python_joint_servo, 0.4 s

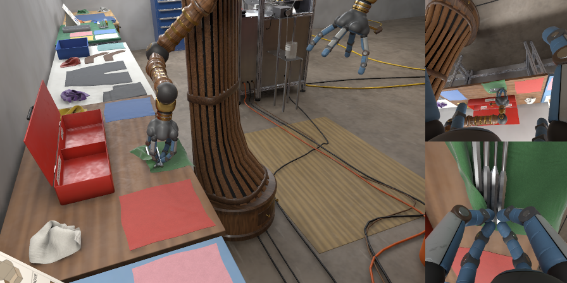R joints -12 -49 66 113 32 -88 -48, 1 -707 887, -14 -15 -98, 99 4 -15, 13, tips 0 -17 178, 15 0 177, 0 16 177, -16 0 177. L joints -1 83 -82 79 101 -89 -111, 561 -262 1241, -29 -18 -94, 94 -22 -25, 195, tips 0 110 179, 146 0 157, 0 -110 179, -146 0 157. Torso joints 533. Base. Camera 726 -1552 1599, -42 75 -51, 88 47 -3
right.servo_j([-0.218, -0.859, 1.159, 1.968, 0.560, -1.533, -0.831])
right.gripper.move(0.013)
right.move_thumb(0.000, -0.017, 0.178)
right.move_index(0.015, 0.000, 0.177)
right.move_middle(0.000, 0.016, 0.177)
right.move_ring(-0.016, 0.000, 0.177)
left.servo_j([-0.023, 1.457, -1.429, 1.380, 1.754, -1.549, -1.939])
left.gripper.move(0.195)
left.move_thumb(0.000, 0.110, 0.179)
left.move_index(0.146, 0.000, 0.157)
left.move_middle(0.000, -0.110, 0.179)
left.move_ring(-0.146, 0.000, 0.157)
torso.move(0.533)
base.move(0.000, 0.000, 0.000)

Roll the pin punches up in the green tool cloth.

right.servo_j([-0.211, -0.853, 1.183, 1.954, 0.647, -1.536, -0.866])
right.gripper.move(0.030)
right.move_thumb(0.000, -0.025, 0.179)
right.move_index(0.026, 0.000, 0.178)
right.move_middle(0.000, 0.026, 0.179)
right.move_ring(-0.025, 0.000, 0.179)
left.move_index(0.146, 0.000, 0.158)
